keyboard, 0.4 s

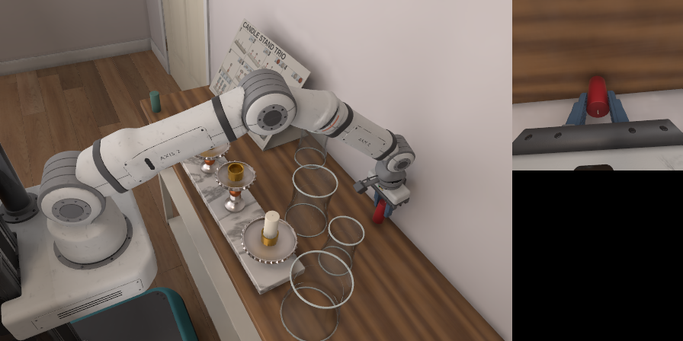R 399 802 690, 18 98 9, -45 0 89, 32. Base. Camera 865, 4 70 71, 100 -6 0

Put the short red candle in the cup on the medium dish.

> a40 r58 w34 x5
